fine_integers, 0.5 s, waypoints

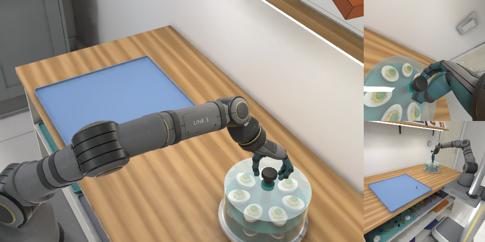R 608 -153 169, -1 0 -100, 81 -58 -1, 43, tips 12 11 104, 20 66 105, 5 67 105. Base. Camera 12 -769 1021, 38 67 -64, 87 -50 0
60785,-15260,16893,-27864,-14360,147,4318,1223,1072,10443,2014,6630,10500,519,6669,10511,0,0,0

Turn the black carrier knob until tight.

60876,-15282,17112,-16573,-26664,115,4219,1270,1144,10443,2018,6601,10500,519,6653,10508,-4,5,0
